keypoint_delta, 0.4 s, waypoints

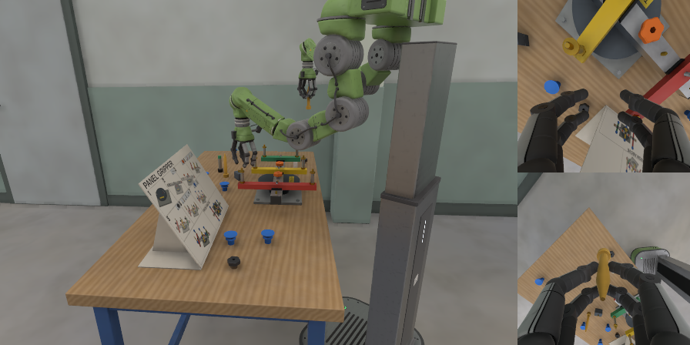R 262 203 1841, 0 100 0, 71 0 -71, 11, tips 19 -13 147, 18 13 147, -18 6 144, -18 -6 144. L -67 398 1270, 2 100 0, 57 -1 -82, 45, tips 19 31 146, 18 -30 146, -18 -30 146, -18 30 146. Base. Camera 572, -1 33 94, 100 2 0

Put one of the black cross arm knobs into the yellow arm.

R500500500508499492493499507t500509496i500486494m500494498r500506497 L383593495515500528480500474i500500500m500500500r500501501 B500500500
